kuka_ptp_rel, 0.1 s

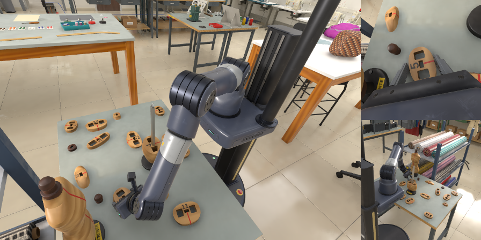R joints -31 83 60 -50 59 -44, 573 136 759, 23 -63 -74, -94 -34 0, 69. Torso joints 580. Base. Camera 586 499 1448, -40 -65 -65, -89 45 9

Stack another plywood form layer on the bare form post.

PTP_REL {A1 -0.04, A2 -0.51, A3 0.58, A4 -0.01, A5 -0.03, A6 0.09}
GRIP(65.3)
